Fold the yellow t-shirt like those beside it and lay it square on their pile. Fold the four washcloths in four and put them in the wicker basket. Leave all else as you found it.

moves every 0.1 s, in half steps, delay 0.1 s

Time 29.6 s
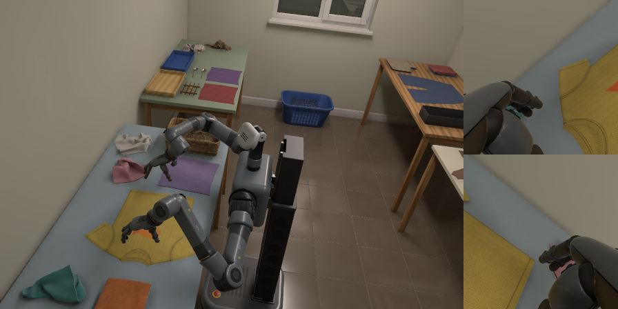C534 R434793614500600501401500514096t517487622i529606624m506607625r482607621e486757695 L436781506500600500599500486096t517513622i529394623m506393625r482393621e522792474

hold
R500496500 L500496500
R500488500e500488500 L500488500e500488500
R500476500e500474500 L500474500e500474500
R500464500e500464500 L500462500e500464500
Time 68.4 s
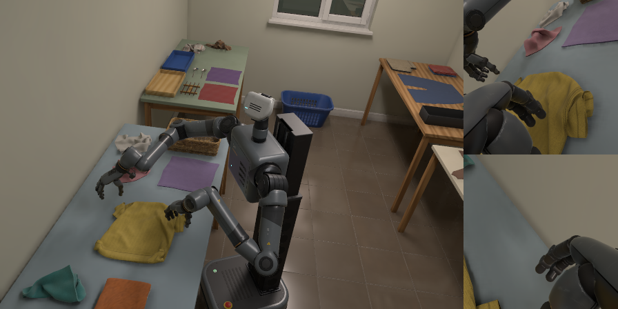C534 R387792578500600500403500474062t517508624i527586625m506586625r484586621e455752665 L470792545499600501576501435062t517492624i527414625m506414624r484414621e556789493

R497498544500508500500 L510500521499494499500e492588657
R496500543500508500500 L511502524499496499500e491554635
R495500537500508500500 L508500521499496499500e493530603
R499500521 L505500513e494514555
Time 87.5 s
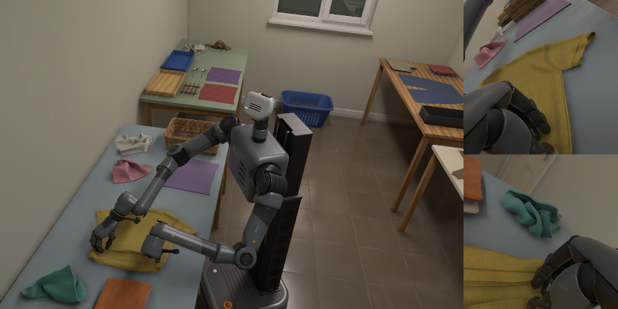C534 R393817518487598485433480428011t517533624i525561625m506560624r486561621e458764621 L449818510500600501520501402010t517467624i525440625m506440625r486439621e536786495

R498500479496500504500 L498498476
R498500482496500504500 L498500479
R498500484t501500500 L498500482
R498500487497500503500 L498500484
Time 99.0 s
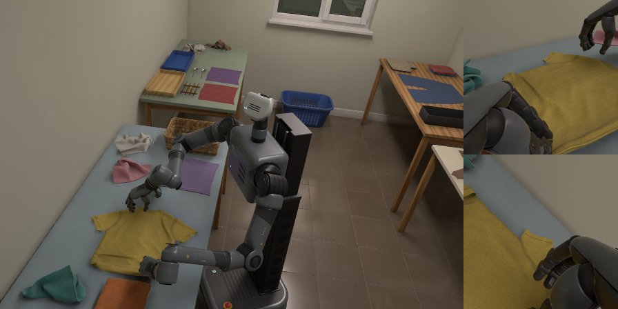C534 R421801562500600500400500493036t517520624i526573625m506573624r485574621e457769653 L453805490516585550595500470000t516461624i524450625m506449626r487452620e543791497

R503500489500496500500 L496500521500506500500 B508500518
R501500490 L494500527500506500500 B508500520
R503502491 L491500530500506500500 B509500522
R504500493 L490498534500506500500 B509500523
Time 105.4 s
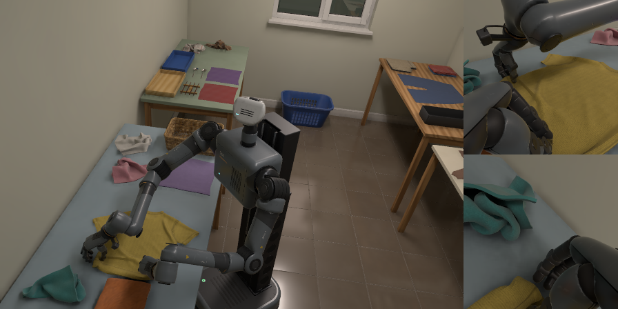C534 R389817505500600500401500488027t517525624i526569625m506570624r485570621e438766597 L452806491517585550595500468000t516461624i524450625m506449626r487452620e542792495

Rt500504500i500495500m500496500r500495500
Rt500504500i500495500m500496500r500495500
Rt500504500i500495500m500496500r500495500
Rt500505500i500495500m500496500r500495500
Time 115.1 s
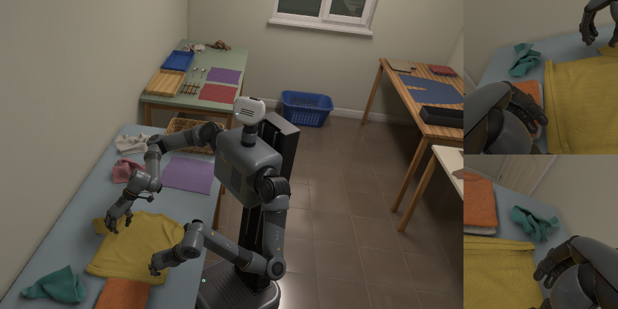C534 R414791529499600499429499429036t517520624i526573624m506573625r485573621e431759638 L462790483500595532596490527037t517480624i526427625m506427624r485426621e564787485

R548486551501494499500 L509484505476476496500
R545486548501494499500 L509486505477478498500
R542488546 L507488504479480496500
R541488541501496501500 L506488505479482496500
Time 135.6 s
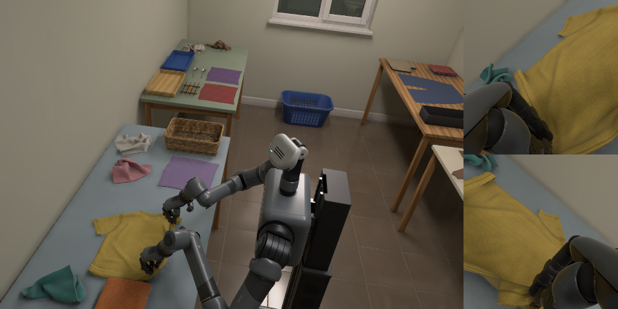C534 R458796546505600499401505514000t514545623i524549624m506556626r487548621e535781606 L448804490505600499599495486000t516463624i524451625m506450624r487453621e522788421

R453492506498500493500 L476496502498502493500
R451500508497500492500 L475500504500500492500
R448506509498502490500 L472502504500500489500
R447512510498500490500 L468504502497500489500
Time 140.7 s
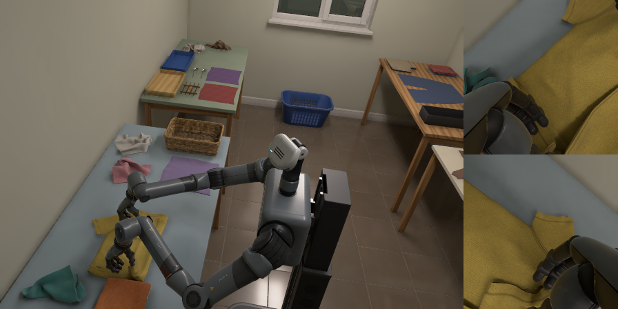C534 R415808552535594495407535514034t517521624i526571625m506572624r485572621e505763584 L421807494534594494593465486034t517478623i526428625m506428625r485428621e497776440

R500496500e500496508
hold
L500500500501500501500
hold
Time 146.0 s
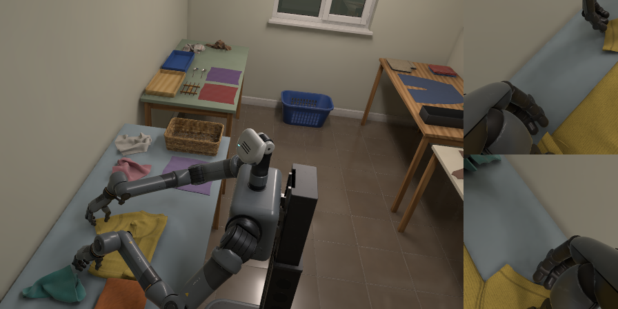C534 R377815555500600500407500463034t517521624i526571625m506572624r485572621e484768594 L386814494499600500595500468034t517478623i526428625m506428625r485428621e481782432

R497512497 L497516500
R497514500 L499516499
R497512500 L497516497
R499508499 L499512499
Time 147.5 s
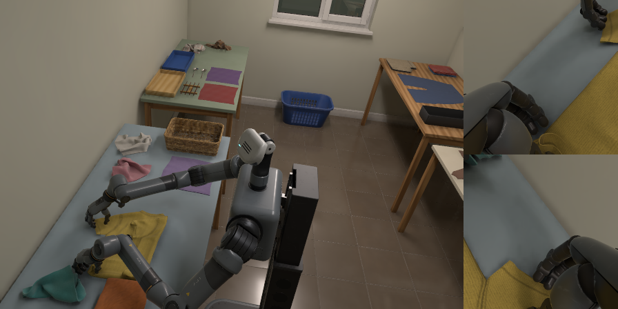C534 R376818555499600500407499463031t517522624i526570625m506570625r485571621e484769593 L386818494499600500595501468031t516477624i526430625m506429625r485429621e481783433

R504510501i499494500m500495500r501494500 L503508497i499506500m500506500r500506500
R506510503t500505500i499494500m500495500r501494499 L503508497t501493499i499506499m500506499r500506500
R507510504i499494500m500495500r501494499 L503508497t501494500i499506500m500506500r500506500
Rt501504500i499494499m500495500r501494500 L503508497t500494500i499506500m500506500r501506500
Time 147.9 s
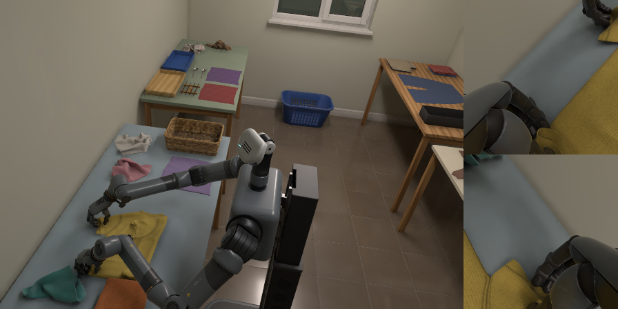C534 R377818555499600500407499463017t516529624i525562625m506563624r486562621e484769594 L387818493499600500595501468017t516471624i525438625m506437625r486437621e482783433

R504510504t501505500i499493499m500495500r500495500 L503508497t500494500i500505500m500505500r501506500
R506510505m500496500r500495500 Lt500493499i499506499m500506499r501506500
R507510504t500505500i500496500m500496500r500495500 L503508497t500493499i499506499m500506499r501506500
R506510503t500505500i500496500m500496500r500495500 L503508497t500493500i500505500m500506500r501506500
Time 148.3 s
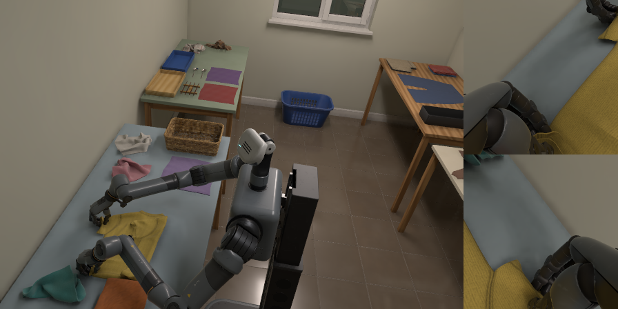C534 R378818555499600500407499463006t517534624i524555624m506558624r487556621e485770595 L388818493499600500595501468004t516465624i524445624m506444625r487444621e483783432

R504508504t500504500i500496500m500496500r500495500 L503508497i500504500m500505500r501506499
R506510505t500505500i500495500m500496500r500495500 L503508497t500499500i500505500m500506500r501506499
Rt500505500i499494499m500495500r500495500 Li499507499m500507499
R503510503t500506499m500495500 Lt501490497i500505498m500504498
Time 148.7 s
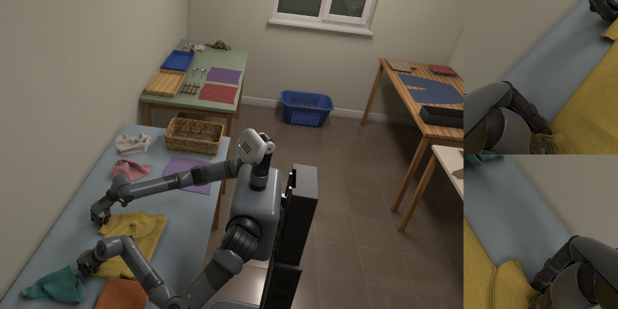C534 R379818556499600500407499463001t516536624i524553626m506554625r487550621e486770596 L388818493499600500595501468001t516465625i524447626m506448626r487452621e483783432

Rt500502499i500497499m500494500 Lt502477492i499510495m500505496
Rt500505499i500496499m500498499r500499500 Lt504467486i499516492m500508494
Rt502517495i499490497m500496498 Lt505465484i498519491m500511494
Rt503528489i499484493m500494496
Rt504534484i498479491m500491495
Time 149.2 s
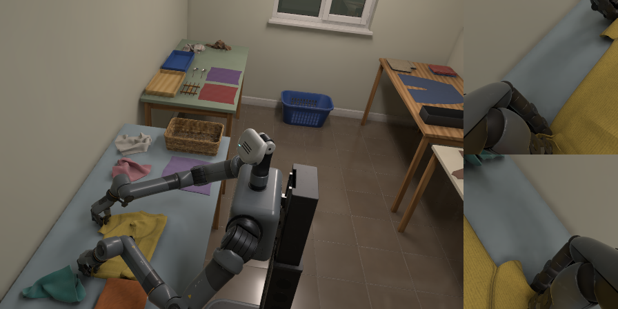C534 R379818556499600500407499463000t516537625i524552625m506553625r487548621e486771596 L388818493499600500595501468000t516462624i524446625m506446626r487452621e483783431

R501506501501502499500 L500506500500500497500
R501498501501506499500 L500500500
R502486504500508500500 L499492501
R503474503499510499500 L501484501
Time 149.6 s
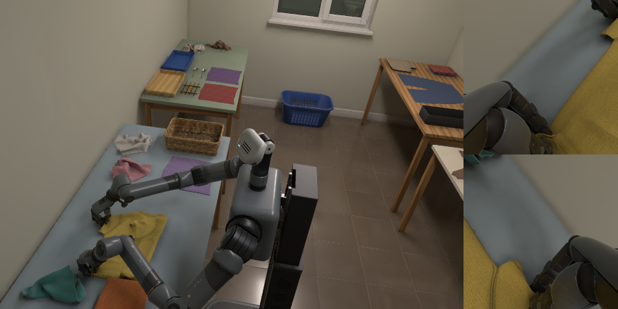C534 R380817556500600500406500466000t516538624i524552625m506552625r487548621e487771596 L388818493500600500595500468000t516462624i524446625m506446626r487452621e483783431

R507466501500512500500 L503478500500498500500
R510462498500514503500 L503474500501498501500
R513464498499516504500 L506476500502500504500
R516464498499516507500 L508478500502500507500
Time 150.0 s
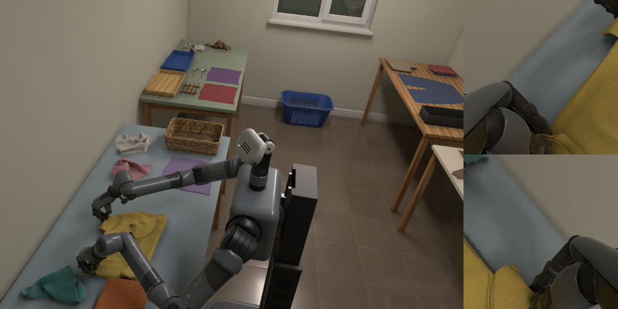C534 R381809556498600499403498476000t516538624i524552625m506553625r487548621e488771599 L389813493499600500595501469000t516462624i524446625m506446626r487452621e483783431

R520468497499514507500 L511480500502500507500
R523470497500512506500 L511482500503500506500
R521476498500512506500 L511484500503500506500
R517480497499510504500 L511488500502500504500
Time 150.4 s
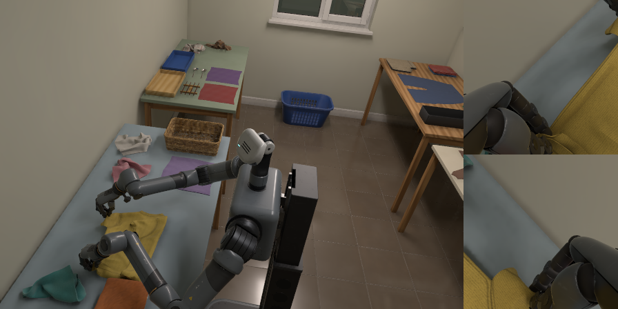C534 R386803556493600499401493486000t515538624i524552625m506553625r487548621e492774601 L391809493494600502595506469000t516462624i524446625m506446626r487452621e485783429

R514488497499506501500 L507494498500500503500
L503498500
hold
hold
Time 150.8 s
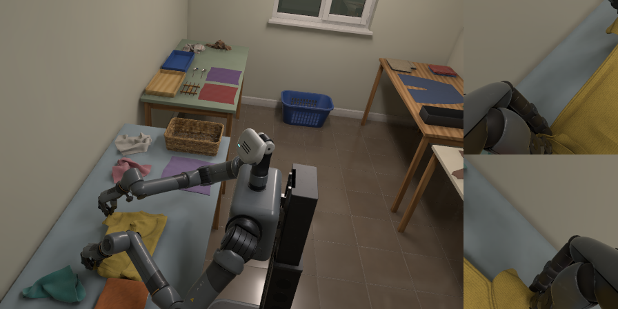C534 R387801555492600499401492489000t515538624i524552625m506553625r487548621e493775602 L392808493493600502595508469000t516462624i524446625m506446626r487452621e486784428

R500500500 L500500500
hold
R503498500
R510494498500504503500 L504496501500500503500
R518490495500508506500 L508494500503500506500
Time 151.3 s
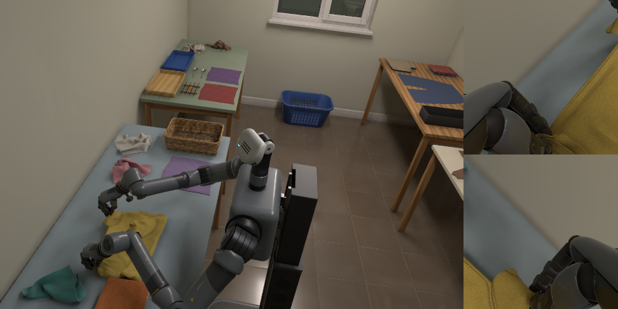C534 R388801555491600499401491490000t515538624i524552625m506553625r487548621e494775602 L392808493492600502595508469000t516462624i524446625m506446626r487452621e486784428

R527486495500510508500 L514492500503500508500
R535484495502512510500 L516490498503500508500
R541488495502514510500 L518490498503500511500
R542492493500514511500 L518494498503500511500
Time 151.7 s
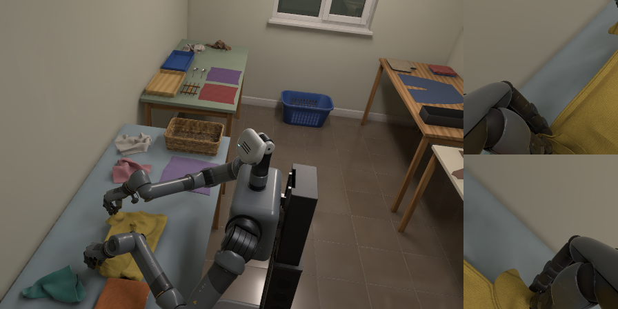C534 R395798554484599500401484498000t515538624i524552625m506553625r487548621e499779603 L395806493485599505594515469000t516462624i524446625m506446626r487452621e491785425

R544496492500516514500 L521498498505500513500
R548502490502516516500 L524500498505500513500
R551510490503516517500e545528504 L525502496505500515500
R552518491503516520500e548528504 L525504496505500515500
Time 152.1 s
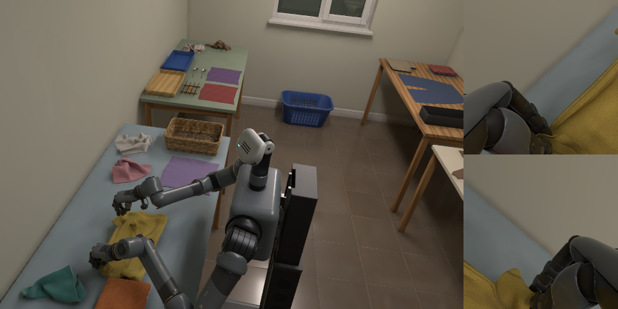C534 R405798552473596503404473510000t515538624i524552625m506553625r487548621e508785604 L400806493476597508592526470000t516462624i524446625m506446626r487452621e499788423

R549522492503516520500e550528500 L524506498505500515500
R546526492503516520500 L521506501505498515500
R541528492505514518500 L517508500506498514500
R537532493505512518500 L516508498506500514500
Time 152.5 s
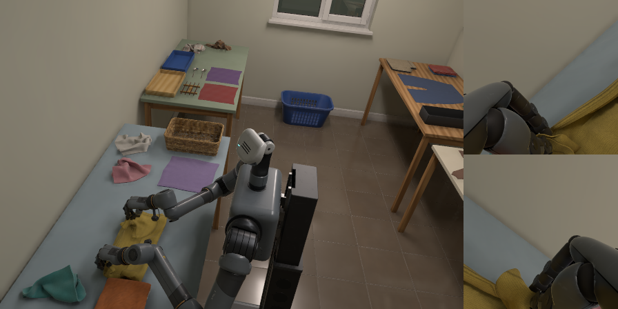C534 R414803551460591510411459520000t515538624i524552625m506553625r487548621e519791604 L404807493465593511588537471000t516462624i524446625m506446626r487452621e509792422

R530532495505512515500 L511508497505500513500
R524532495503510514500 L510508498503500511500
R518528495503508511500 L506508500502500510500
R514524497503506508500 L506506500503500508500
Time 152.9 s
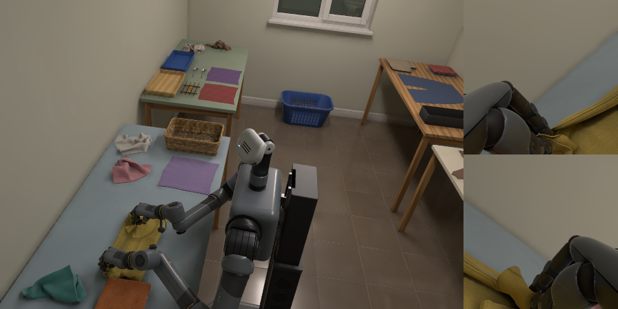C534 R420809550451586515418449525000t515538624i524552625m506553625r487548621e525794602 L406808492457589514585545472000t516462624i524446625m506446626r487452621e515794423

R508514500503504506500 L503504500
hold
hold
hold
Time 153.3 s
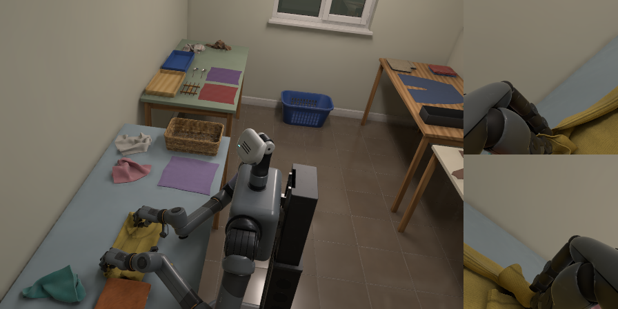C534 R421811550450585517420447526000t515538624i524552625m506553625r487548621e526795601 L406809492455588515584547473000t516461624i524446625m506446626r487452621e517794423

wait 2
R504502498500502500500 L506504500
R510504498 L511508500
R514506500497504500500 L514510500
R516504501 L516510501
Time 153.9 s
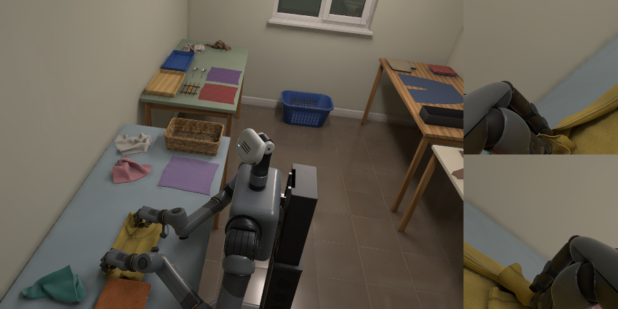C534 R422811550450585518420447527000t515538624i524552625m506553625r487548621e528796601 L408810492455588515584547473000t516461624i524446625m506446626r487452621e519795424

R514504500500504500500 L516508501e513498495
R513506498 L513508501
hold
hold
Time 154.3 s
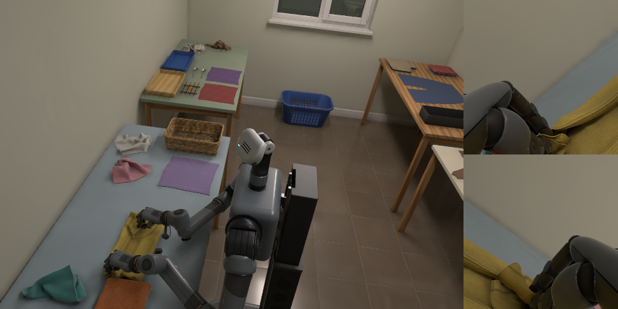C534 R425812550450585518420447529000t515538624i524552625m506553625r487548621e529796600 L411812493455588515584547472000t516461624i524446625m506446626r487452621e522795423

L500500500
hold
Rt506532485i498481491 Lt505468485i498519491m500511494
R503500500t504521491i499491497m500497497r499506501 L503500500t503478491i499511495m500505496r499494501
R508498500t503500498i501507500m500509499r499513501 L504498498497500500500t501500498i501495499m500492499r499486501
R513498498t502484500i502517500m500512499r498521500 L507496498t500515500i502484500m500487499r498478501
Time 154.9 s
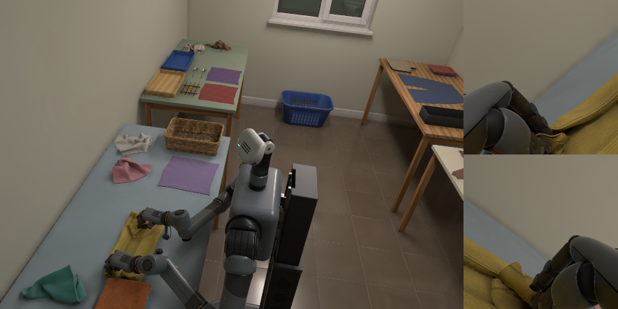C534 R425812550450585518420447529000t515539623i524554626m506556624r487554622e530796601 L411812492455588514584547472001t516461624i524444625m506443625r487446621e522795423

R516498498499502499500t502481500i502518499m500516500e503498506 L508496500t501519500i502483500m500488499
R516496498498502496500i502516499r499510499e502498504 L511494500500500497500i501487500m500489500r499489499
R513492498498500493500t500494500i501506499r500505499e504502501 L511492500500500494500t500506499i500495499m500494500
R513490498497500492500t500499500 L510488501498500493500t500501500i500499500
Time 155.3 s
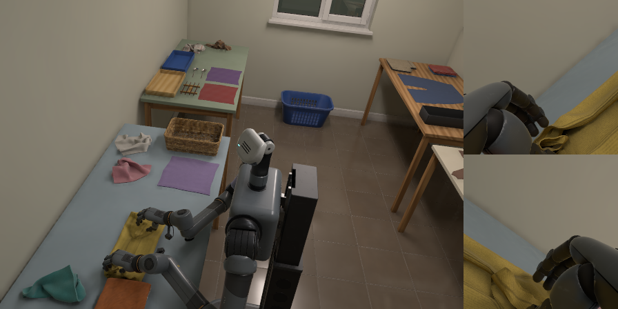C534 R429811549453586518419449530035t517521623i526573625m506572624r485570621e531796601 L413810492457589514585545472034t517478623i526428625m506429624r485428621e522794422

R513488498495500490500i500499500 L509486503498500493500
R510486498495500490500 L507482501497500494500
R508484500497500492500 L507482501497500494500i500501500
R506484500498500493500 L504482501497500494500
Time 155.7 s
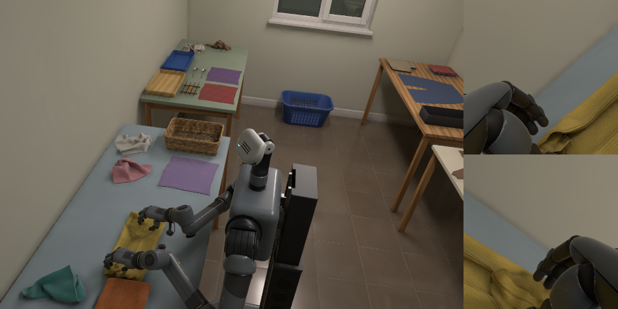C534 R431808549458590515416456532034t517521623i526572625m506572624r485572621e531797600 L415807492461591512587541471034t517478624i526428625m506428624r485428621e520793420

R503484500498500493500 L504486501497500494500
R500488500 L501488501498500496500
R500492500500500497500 L501492501500500497500
L500496500
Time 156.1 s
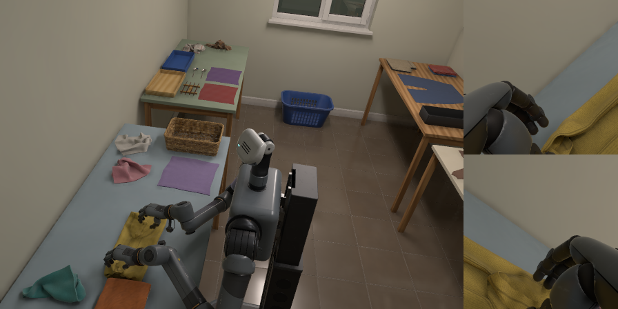C534 R431806549462591514414459532034t517521623i526572625m506572624r485572621e530797600 L416805493464593511588538471033t517478624i526428625m506428624r485428621e517792420

hold
hold
hold
R499494510498496496500 L503494503498504496500
R496486521497490492500 L509486505496508493500
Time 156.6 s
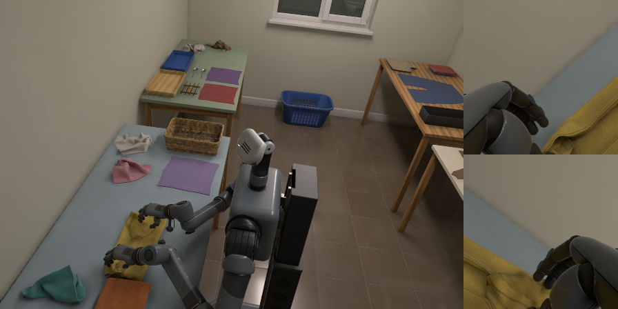C534 R431805550463592514414460531034t517521623i526572625m506572624r485572621e530796600 L416804493465593511588536470033t517478624i526428625m506428624r485428621e516792419

R495478531497486489500 L513480510495510490500
R495474537497484486500 L516476512495512487500
R494470541497480483500e494474541 L516472512494514486500
R493468543497478480500 L517472511493514485500
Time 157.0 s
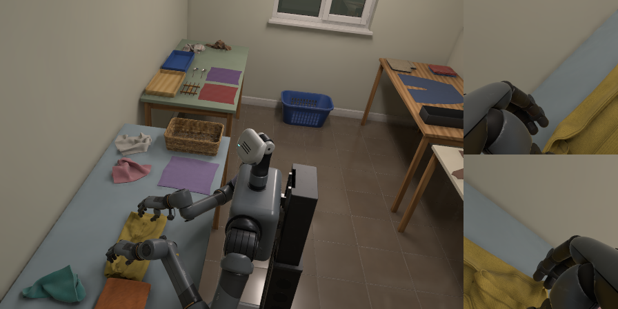C534 R431800557471595507407470521034t517521623i526572625m506572624r485572621e530792607 L419799495474596510588528461033t517478624i526428625m506428624r485428621e510788416

R493466545497478480500 L519470512493516485500
R494466544497480480500 L520470514493516485500
R494470541497480483500 L519472512494514486500
R494472538497482486500 L514474511494512486500
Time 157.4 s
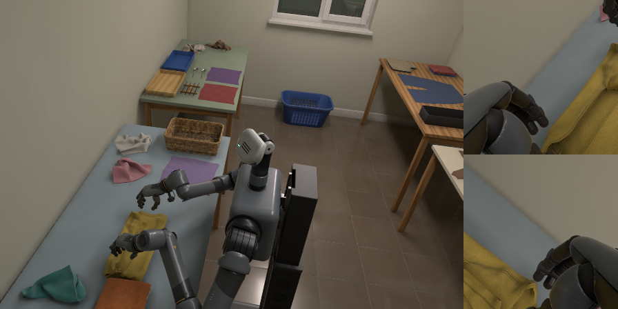C534 R429794566484599502401484506034t517521623i526572625m506572624r485572621e528787615 L424793497486599507585516451033t517478624i526428625m506428624r485428621e502784415

R495476531498486487500 L512478508494510489500
R496482524497488489500 L510484507497508492500
R498490514 L507492504498506496500
hold
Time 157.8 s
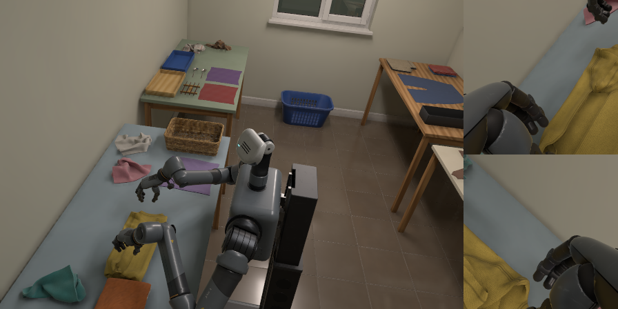C534 R429790572491600499400491497034t517521623i526572625m506572624r485572621e526783618 L426790499492600505583509445033t517478624i526428625m506428624r485428621e497782416

hold
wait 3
L499500501
hold
hold
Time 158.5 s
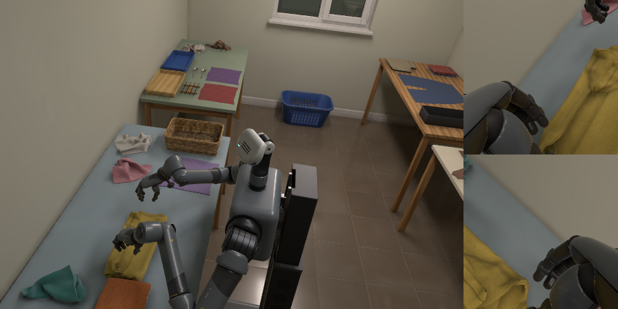C534 R429790572491600499400491497034t517521623i526572625m506572624r485572621e526783618 L426790499492600505583509445033t517478624i526428625m506428624r485428621e497782416

hold
R497500492501500496500
R494500480500502494500
R489502473501504493500
R488504472500506492500
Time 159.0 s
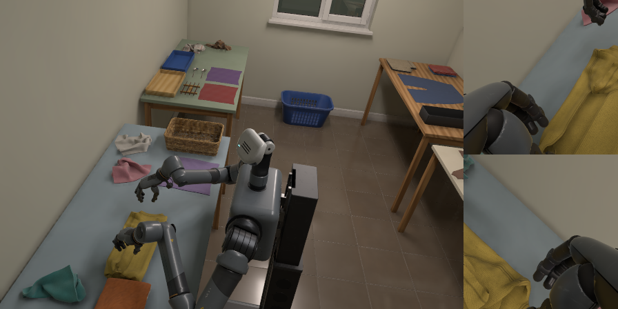C534 R428790569494600499400494498034t517521623i526572625m506572624r485572621e521783616 L426790499492600505583509445033t517478624i526428625m506428624r485428621e497782416

R486508468500506492500
R485510466500506489500
R486512465500506489500
R488514464500508489500
